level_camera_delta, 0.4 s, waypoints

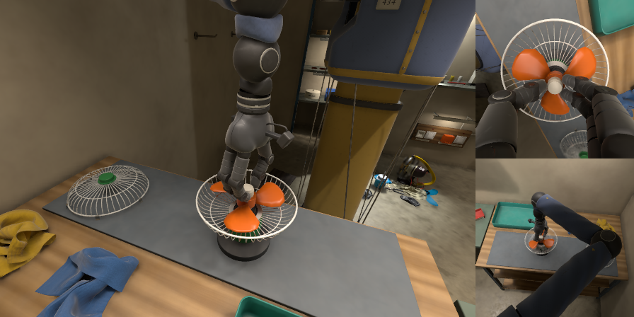R 34 307 393, 1 100 1, -69 1 -73, 26, tips 0 -26 176, 15 23 178, -15 22 178. Base. Camera 490, 2 51 86, 100 -4 0

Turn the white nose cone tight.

R499500502500423500502t500500499i500502500m500502500
